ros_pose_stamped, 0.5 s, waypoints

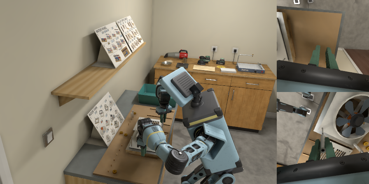R 322 -101 193, 2 0 -100, 85 53 1, 14. L 428 281 182, 1 1 -100, 29 96 1, 17. Base. Camera 330 1455 1141, 11 -90 -42, -99 -12 2
right_pose: {position: {x: 0.3225, y: -0.1007, z: 0.1930}, orientation: {x: 0.485, y: 0.874, z: 0.003, w: 0.008}}
right_gripper: {position: 0.0142}
left_pose: {position: {x: 0.4282, y: 0.2807, z: 0.1821}, orientation: {x: 0.147, y: 0.989, z: 0.007, w: 0.003}}
left_gripper: {position: 0.0171}
base: {forward: 0.0000, left: 0.0000, turn_left: 0.000}

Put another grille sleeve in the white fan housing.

right_pose: {position: {x: 0.3226, y: -0.1008, z: 0.1836}, orientation: {x: 0.485, y: 0.874, z: 0.005, w: 0.005}}
right_gripper: {position: 0.0002}
left_pose: {position: {x: 0.4282, y: 0.2807, z: 0.1820}, orientation: {x: 0.147, y: 0.989, z: 0.007, w: 0.003}}
base: {forward: 0.0001, left: 0.0003, turn_left: 0.000}
